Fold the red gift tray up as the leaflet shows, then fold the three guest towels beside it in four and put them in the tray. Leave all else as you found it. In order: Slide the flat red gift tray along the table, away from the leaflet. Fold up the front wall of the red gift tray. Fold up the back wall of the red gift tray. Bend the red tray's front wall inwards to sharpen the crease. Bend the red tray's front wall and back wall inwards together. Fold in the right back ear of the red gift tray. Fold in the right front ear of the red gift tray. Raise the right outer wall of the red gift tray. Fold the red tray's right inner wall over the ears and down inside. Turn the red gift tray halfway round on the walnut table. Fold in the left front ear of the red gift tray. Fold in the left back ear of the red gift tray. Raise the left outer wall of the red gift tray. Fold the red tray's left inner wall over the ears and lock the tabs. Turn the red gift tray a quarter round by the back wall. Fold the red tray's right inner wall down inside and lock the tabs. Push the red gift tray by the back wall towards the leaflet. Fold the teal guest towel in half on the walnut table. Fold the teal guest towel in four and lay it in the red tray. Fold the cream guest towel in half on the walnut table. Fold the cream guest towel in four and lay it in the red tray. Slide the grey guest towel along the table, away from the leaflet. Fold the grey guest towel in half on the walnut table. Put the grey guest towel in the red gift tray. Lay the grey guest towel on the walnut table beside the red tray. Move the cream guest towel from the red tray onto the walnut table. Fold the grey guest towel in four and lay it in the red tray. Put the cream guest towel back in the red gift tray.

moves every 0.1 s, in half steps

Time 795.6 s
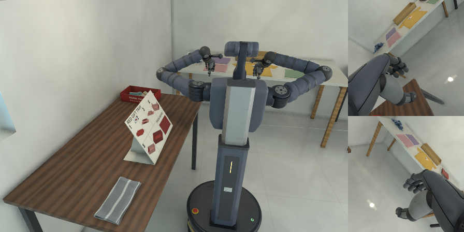C531 R640665656499599514497486599051t515514625i521580626m504580625r487581622l472582609e712635587 L562660669506599513460514410052t515487624i521420625m504420625r487420622l472418610e476652640

B570500499
B567500499
B565500500
B562500500
B559500500
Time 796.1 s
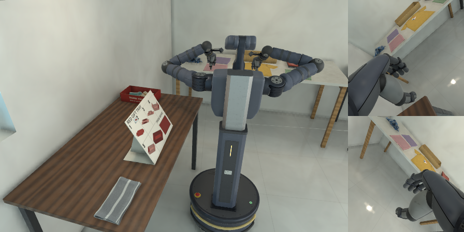C531 R648665691499599514497486599051t515514625i521580626m504580625r487581622l472582609e720635622 L569660704506599513460514410052t515487624i521420625m504420625r487420622l472418610e484652675

B555500499
B552500500
B548500500
B544500500
B539500499
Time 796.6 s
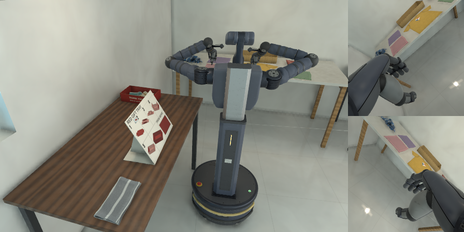C531 R653665716499599514497486599051t515514625i521580626m504580625r487581622l472582609e725635649 L574660729506599512459514410052t515487624i521420625m504420625r487420622l472418610e489652702

B534500500
B529500500
B524500500
B519500500
B514500500
